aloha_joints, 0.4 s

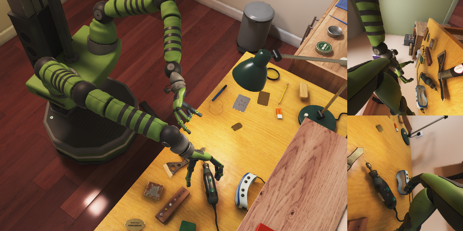R joints 13 56 19 42 -31 36 -57, 934 -386 876, 38 -43 -82, 72 70 -3, 103, tips 15 -18 143, 23 99 143, 6 100 144. L joints -1 58 43 85 -164 15 59, 796 -178 912, 83 -18 -54, -2 94 -34, 84, tips 15 28 141, 15 -110 144, 7 -33 81. Torso joints 288. Camera 1060 -939 2118, -24 51 -82, 89 46 2
[-0.011, 1.021, 0.747, 1.479, -2.859, 0.269, 1.026, 0.71, 0.015, 0.028, 0.141, 0.015, -0.110, 0.144, 0.007, -0.033, 0.081, 0.222, 0.970, 0.329, 0.737, -0.538, 0.636, -1.000, 0.87, 0.015, -0.018, 0.143, 0.023, 0.099, 0.143, 0.006, 0.100, 0.144, 0.288]

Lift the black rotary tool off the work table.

[0.061, 1.159, 0.883, 1.391, -2.848, 0.173, 0.725, 0.72, 0.015, 0.027, 0.141, 0.016, -0.110, 0.144, 0.007, -0.033, 0.081, 0.202, 1.111, 0.351, 0.536, -0.533, 0.679, -1.070, 0.87, 0.015, -0.018, 0.143, 0.023, 0.100, 0.143, 0.006, 0.100, 0.144, 0.289]
